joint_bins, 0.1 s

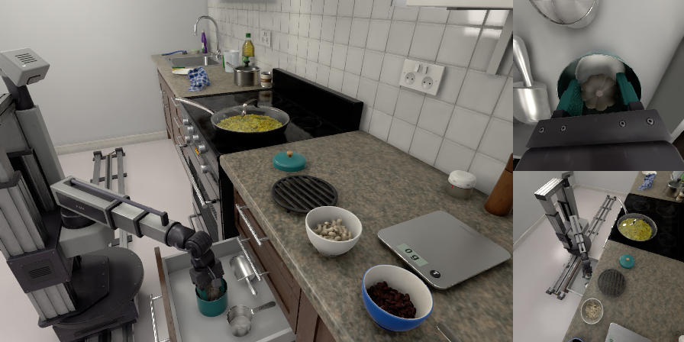R joints 51 100 100 -6 -75 -158, 444 -515 63, 9 -26 -96, -95 -30 0, 54. Torso joints 242. Base. Camera 313 -1168 905, 35 79 -50, 91 -41 0

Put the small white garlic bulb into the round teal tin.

129 132 132 133 115 126 121 128 128 128 128
